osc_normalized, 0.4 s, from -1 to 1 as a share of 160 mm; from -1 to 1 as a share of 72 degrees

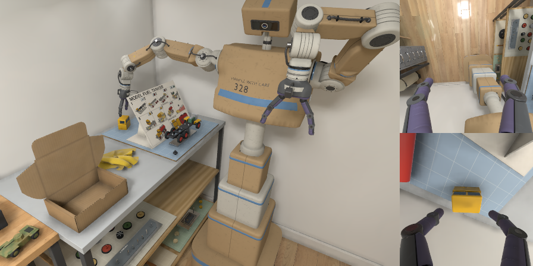R 132 -792 119, 8 -16 -98, 89 45 0, 88, tips 0 -52 146, 0 52 147. L 364 188 378, 0 0 -100, 0 -100 0, 126, tips 0 75 146, 0 -74 147. Base. Camera 1090 279 690, -78 -43 -46, -50 87 3

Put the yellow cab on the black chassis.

[0.001, -0.004, -0.076, 0.001, 0.008, 0.000, -0.39, 0.000, 0.000, 0.000, 0.000, 0.000, 0.000, 0.000, 0.000, 0.000, 0.000, 0.000, 0.000, -1.00, 0.000, 0.000, 0.000, 0.000, 0.000, 0.000, 0.000, 0.000, 0.000]
